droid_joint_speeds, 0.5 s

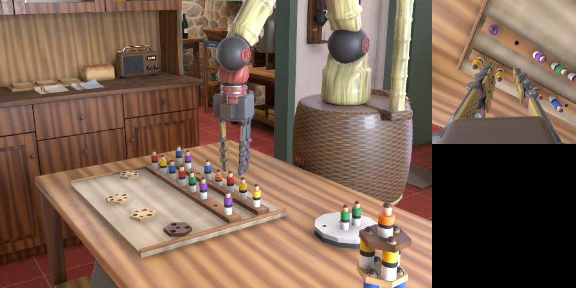R joints -31 23 31 84 1 42 -15, 549 316 126, 0 1 -100, 71 -71 -1, 34. Torso joints 268. Base. Camera 981 1478 537, -30 -91 -28, -95 32 -2

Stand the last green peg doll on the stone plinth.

[0.34, 0.11, -0.03, -0.12, 0.01, 0.04, -0.88, 0.74, 0.000, 0.000, 0.000, 0.000]
